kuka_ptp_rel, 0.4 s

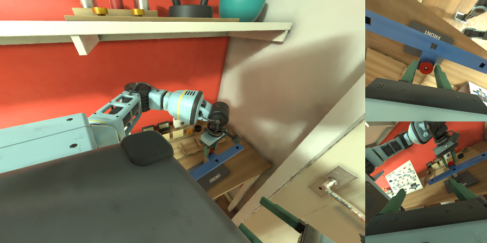R joints 100 48 -108 136 -5 -1 -83, 299 23 269, 0 98 -22, 94 -8 -33, 110. L joints 99 54 -91 112 -97 86 149, 437 264 156, -1 2 -100, -100 -1 1, 44. Torso joints 482. Base. Head 51 39. Camera 113 67 615, 49 61 -63, 78 -63 0

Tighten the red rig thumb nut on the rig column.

R: PTP_REL {A1 -0.01, A2 0.02, A3 0.01, A4 -0.04, A5 0.00, A6 0.06, A7 0.00}
L: PTP_REL {A1 -0.26, A2 -0.03, A3 0.41, A4 -0.12, A5 0.03, A6 0.14, A7 5.12}
L: GRIP(0.0)
